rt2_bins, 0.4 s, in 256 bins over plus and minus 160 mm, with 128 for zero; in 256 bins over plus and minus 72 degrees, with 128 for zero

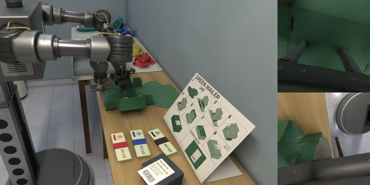R 394 -112 884, 6 3 -100, -100 -4 -6, 0. L 542 37 816, 17 0 -98, 2 -100 0, 90. Base. Camera 297 -1086 1529, 25 82 -52, 96 -26 5

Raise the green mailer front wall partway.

0 129 135 108 128 129 125 254 128 128 125 128 128 128 47 128 128 128
